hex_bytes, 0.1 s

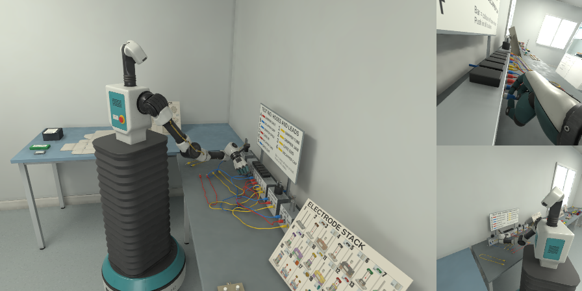R 221 800 1521, 48 82 -31, 2 -36 -93, 0, tips 12 38 105, 18 59 109, 7 45 62, -10 43 56, -22 42 51. Base. Camera 846, 1 37 93, 100 -4 0

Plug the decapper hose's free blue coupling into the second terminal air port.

800800800800800800FFF800800800800800800800800800800800800800800800800800800
